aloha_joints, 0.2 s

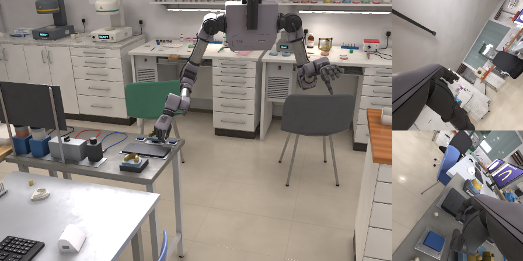R joints -11 25 93 1 -50 29, 416 -471 25, -2 -11 -99, 94 -33 2, 9, tips 16 29 108, 22 64 109, 5 43 74, -11 40 66, -27 37 60. L joints 0 18 125 0 -35 0, 559 338 376, 80 19 -57, -60 25 -76, 96, tips 15 12 123, 26 -105 124, 5 -106 125, -16 -106 122, -40 -102 103. Torso joints 719. Base. Camera 2380 -146 958, -91 -7 -40, -6 100 -3
[0.000, 0.311, 2.183, 0.000, -0.614, -0.007, 1.00, 0.015, 0.012, 0.123, 0.026, -0.105, 0.124, 0.005, -0.106, 0.125, -0.016, -0.106, 0.122, -0.040, -0.102, 0.103, -0.195, 0.430, 1.632, 0.013, -0.864, 0.509, 0.10, 0.016, 0.029, 0.108, 0.022, 0.064, 0.109, 0.005, 0.043, 0.074, -0.011, 0.040, 0.066, -0.027, 0.037, 0.060, 0.719, 0.000, 0.000, 0.000]

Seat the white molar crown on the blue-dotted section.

[0.000, 0.311, 2.183, 0.000, -0.613, -0.007, 1.00, 0.015, 0.012, 0.123, 0.026, -0.105, 0.124, 0.005, -0.106, 0.125, -0.016, -0.106, 0.122, -0.040, -0.102, 0.103, -0.195, 0.464, 1.637, 0.191, -0.817, 0.299, 0.10, 0.016, 0.029, 0.109, 0.022, 0.064, 0.109, 0.005, 0.043, 0.074, -0.011, 0.040, 0.067, -0.027, 0.038, 0.059, 0.719, 0.000, 0.000, 0.000]
